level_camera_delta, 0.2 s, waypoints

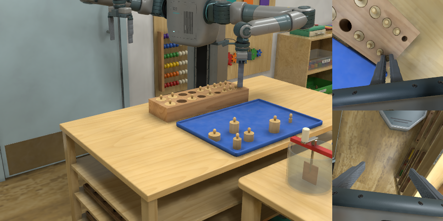R -241 414 2172, 0 100 0, 76 0 -66, 128. L 348 587 1901, 0 100 0, 15 0 99, 11. Base. Camera 1432, 0 35 94, 100 1 0

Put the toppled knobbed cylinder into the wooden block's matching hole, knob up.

R500500500500500500500 L500501500500500500515 B500500500
